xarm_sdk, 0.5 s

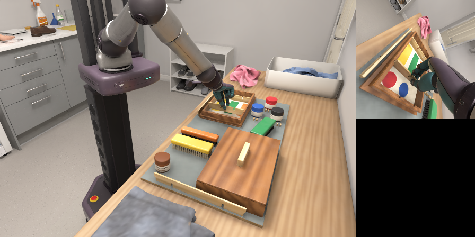R 365 359 862, 29 20 -94, -42 91 7, 0, tips 15 39 124, 24 54 125, 7 54 125, -10 43 56, -22 42 51. Base. Camera 963 -409 1359, -66 55 -51, 64 77 0
arm.set_servo_cartesian([365.2, 359.0, 862.0, 175.9, 20.4, -156.6])
arm.set_gripper_position(2)
arm.move_thumb(15.1, 38.8, 124.1)
arm.move_index(23.5, 54.1, 125.3)
arm.move_middle(6.9, 53.9, 125.3)
arm.move_ring(-10.1, 43.0, 55.8)
arm.move_little(-22.0, 42.1, 50.7)
base.move(0.0, 0.0, 0.0)

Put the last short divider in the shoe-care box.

arm.set_servo_cartesian([363.5, 362.5, 859.8, 175.8, 20.4, -156.6])
arm.set_gripper_position(0)
arm.move_thumb(16.8, 51.2, 118.9)
arm.move_index(22.0, 46.9, 122.6)
arm.move_middle(6.0, 46.1, 121.3)
arm.move_ring(-10.4, 42.5, 55.9)
arm.move_little(-21.6, 42.1, 50.7)
base.move(0.0, -0.1, 0.0)
